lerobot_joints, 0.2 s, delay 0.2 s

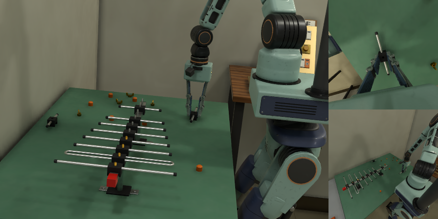R joints 71 43 30 133 -70 22 -64, 274 -234 34, -1 -1 -100, 100 -10 0, 25. Torso joints 398. Base. Camera 275 1578 658, 6 -94 -33, -99 -9 8
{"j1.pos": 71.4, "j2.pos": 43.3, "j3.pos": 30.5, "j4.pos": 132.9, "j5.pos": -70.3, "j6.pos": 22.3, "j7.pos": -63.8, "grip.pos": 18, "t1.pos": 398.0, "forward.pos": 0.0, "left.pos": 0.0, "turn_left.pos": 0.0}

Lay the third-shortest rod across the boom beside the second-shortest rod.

{"j1.pos": 72.7, "j2.pos": 39.2, "j3.pos": 34.5, "j4.pos": 134.8, "j5.pos": -64.2, "j6.pos": 23.8, "j7.pos": -63.5, "grip.pos": 0, "t1.pos": 398.0, "forward.pos": 0.0, "left.pos": 0.0, "turn_left.pos": 0.0}
